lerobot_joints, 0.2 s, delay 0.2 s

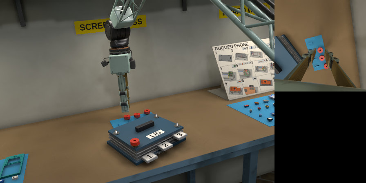R joints 80 47 80 0 53 -57, 188 -895 877, 0 0 -100, -39 -92 0, 41. Torso joints 27. Base. Camera 442 106 1277, -29 -91 -31, -94 33 -9
{"j1.pos": 80.1, "j2.pos": 47.2, "j3.pos": 79.8, "j4.pos": 0.3, "j5.pos": 53.1, "j6.pos": -57.1, "grip.pos": 23, "t1.pos": 26.9, "forward.pos": 0.0, "left.pos": 0.0, "turn_left.pos": 0.0}

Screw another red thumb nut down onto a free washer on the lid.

{"j1.pos": 80.1, "j2.pos": 47.9, "j3.pos": 80.3, "j4.pos": 0.2, "j5.pos": 51.9, "j6.pos": -56.9, "grip.pos": 23, "t1.pos": 26.9, "forward.pos": 0.0, "left.pos": 0.0, "turn_left.pos": 0.0}
